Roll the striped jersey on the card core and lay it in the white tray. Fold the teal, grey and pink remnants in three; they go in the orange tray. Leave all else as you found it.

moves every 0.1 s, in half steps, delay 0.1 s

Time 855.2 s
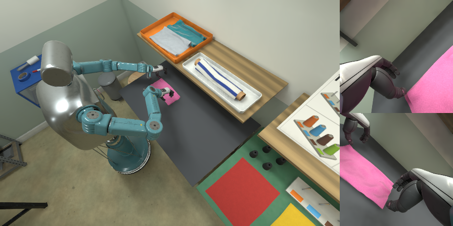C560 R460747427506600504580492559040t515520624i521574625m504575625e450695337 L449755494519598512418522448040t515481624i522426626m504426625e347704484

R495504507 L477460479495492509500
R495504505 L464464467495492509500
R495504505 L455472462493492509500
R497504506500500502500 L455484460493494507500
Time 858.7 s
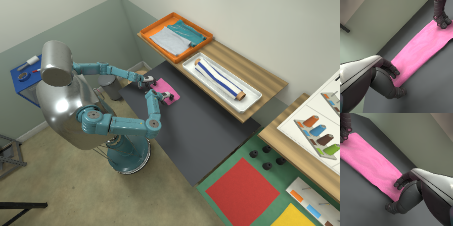C560 R458764429502600501580498559052t515513624i521580625m504580625e446702342 L424764471502600502420503441040t515481624i522426626m504426625e335713484

R500510500 L500508500
R500510500 L500510500
Ri500501500 L500508500i499500500
hold
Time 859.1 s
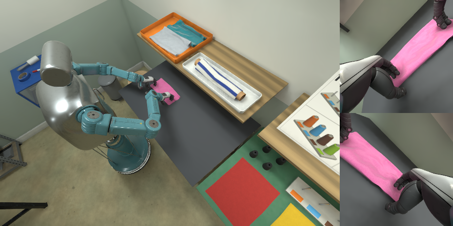C560 R458765429503600502580497559051t515513624i521579625m504580625e446702342 L424765471503600502420503441040t515481624i521426625m504426625e335713484

R500508498t501500501 Lt501500500
Rm501501501
L500506502m501499500
R500508500t501500500i501502500
Ri501502501
hold
Rm500502501
hold
Lm499500500
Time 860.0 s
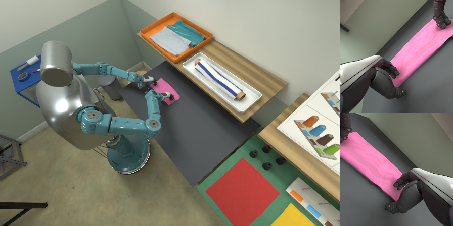C560 R458765429503600502581497559052t515513624i521580626m504580625e446702342 L424765471503600502419503441040t515481624i521426625m504426625e335713484

Ri500501500 Lt502499501i501500500
R500506500
L500506500498498502500
R500508500t500501500i500501499
Rt500503500i500498499m500499500 L500506500500500500500t501498500i500502500m500502500
R502508500t500507500i500496500m500498500 Lt500498499
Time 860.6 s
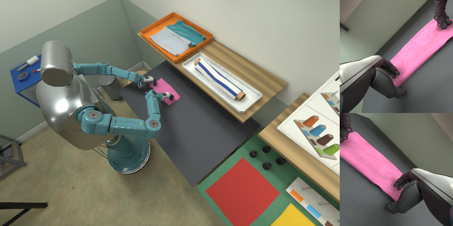C560 R458765429503600502581497559052t515513624i521580625m504580625e446702342 L424765471502600501420502440040t515481625i522426625m504426625e335713484

R504506503t501515498i500490499m500495499 L502508502t500496499i499503500m500502500
R504506503t502525495i499484498m500492498 L504506503t500494499
R504506503t502526493i499482496m500490498 L504506503t501486497i499507498m500503499
R504506503t501520494i499484496m500490498 L502506502t502478495i500513497m500505499
